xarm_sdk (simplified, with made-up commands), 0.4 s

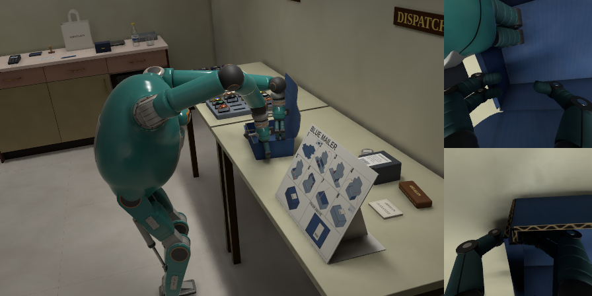R 496 -136 10, 10 0 -100, 3 100 0, 4, tips 0 -11 128, 12 11 129, -12 11 130. L 569 -95 70, -1 -12 -99, 25 96 -12, 46, tips 0 32 130, 12 -31 130, -12 -31 127. Base. Camera 137 -1888 879, 9 91 -41, 99 -13 -9
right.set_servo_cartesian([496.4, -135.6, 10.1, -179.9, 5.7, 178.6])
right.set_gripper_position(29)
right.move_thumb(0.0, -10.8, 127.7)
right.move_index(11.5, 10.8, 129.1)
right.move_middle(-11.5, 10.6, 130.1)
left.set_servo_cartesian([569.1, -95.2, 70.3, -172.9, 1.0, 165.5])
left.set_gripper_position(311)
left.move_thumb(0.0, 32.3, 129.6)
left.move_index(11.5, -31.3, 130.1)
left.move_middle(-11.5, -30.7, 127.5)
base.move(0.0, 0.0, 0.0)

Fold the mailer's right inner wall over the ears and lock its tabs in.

right.set_servo_cartesian([497.5, -134.6, 6.0, -180.0, 5.5, 178.7])
right.set_gripper_position(110)
right.move_thumb(0.0, -18.4, 128.6)
right.move_index(11.5, 17.8, 129.6)
right.move_middle(-11.5, 18.1, 130.2)
left.set_servo_cartesian([571.1, -92.1, 55.1, -175.3, -0.1, 166.4])
left.set_gripper_position(320)
left.move_thumb(0.0, 32.2, 129.7)
left.move_index(11.5, -31.1, 130.9)
left.move_middle(-11.5, -33.6, 135.3)
base.move(0.0, -0.1, 0.0)
